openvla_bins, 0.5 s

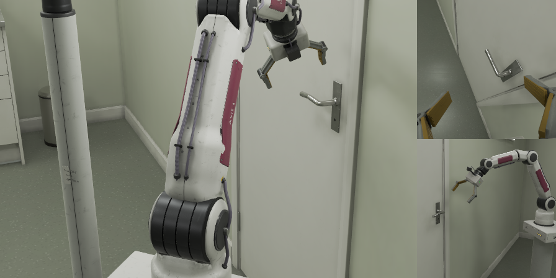R 234 -176 1684, 27 47 84, 92 -40 -6, 144. Camera 1612, -2 -93 -38

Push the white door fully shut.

done
